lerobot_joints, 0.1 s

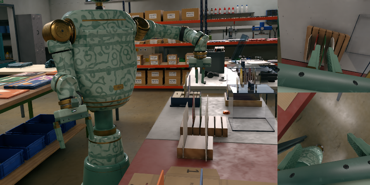R joints 10 -6 31 118 129 136 97, 374 -376 131, 30 0 -96, 0 -100 0, 110. L joints 45 80 -53 121 113 -104 17, 335 386 234, -1 -1 -100, 82 57 -1, 18. Torso joints 491. Base. Camera 1324 -907 524, -74 65 -21, 67 75 -4
{"right_j1.pos": 9.6, "right_j2.pos": -5.5, "right_j3.pos": 31.4, "right_j4.pos": 117.8, "right_j5.pos": 129.2, "right_j6.pos": 136.1, "right_j7.pos": 97.1, "right_grip.pos": 100, "left_j1.pos": 45.2, "left_j2.pos": 80.3, "left_j3.pos": -53.0, "left_j4.pos": 121.2, "left_j5.pos": 112.5, "left_j6.pos": -104.1, "left_j7.pos": 16.5, "left_grip.pos": 16, "t1.pos": 490.7, "forward.pos": 0.0, "left.pos": 0.0, "turn_left.pos": 0.0}

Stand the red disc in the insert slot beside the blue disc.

{"right_j1.pos": 9.6, "right_j2.pos": -5.6, "right_j3.pos": 31.5, "right_j4.pos": 117.8, "right_j5.pos": 129.3, "right_j6.pos": 136.0, "right_j7.pos": 97.0, "right_grip.pos": 100, "left_j1.pos": 52.1, "left_j2.pos": 71.0, "left_j3.pos": -58.5, "left_j4.pos": 121.5, "left_j5.pos": 112.6, "left_j6.pos": -110.7, "left_j7.pos": 27.6, "left_grip.pos": 16, "t1.pos": 490.9, "forward.pos": -0.1, "left.pos": 0.2, "turn_left.pos": 0.0}
